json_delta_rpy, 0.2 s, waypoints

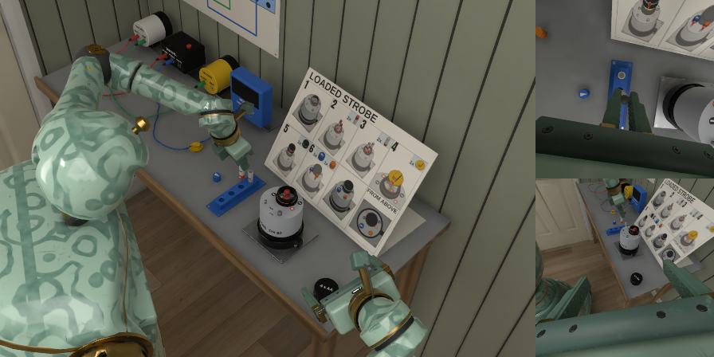R 459 -113 326, 4 85 -53, 96 12 26, 110. L 460 408 114, 31 10 -94, 30 -95 0, 12. Base. Camera 127 -622 1186, 25 64 -72, 94 -35 1

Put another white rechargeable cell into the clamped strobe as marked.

{"right": {"position": {"x": 0.0, "y": -0.1, "z": -0.1}}, "left": {"position": {"x": 9.8, "y": -27.4, "z": 38.5}, "rotation": {"roll": 0.0, "pitch": 0.0, "yaw": -2.5}, "grip": 0.06}, "base": {"forward": 0.0, "left": 0.1, "turn_left": 0.0}}
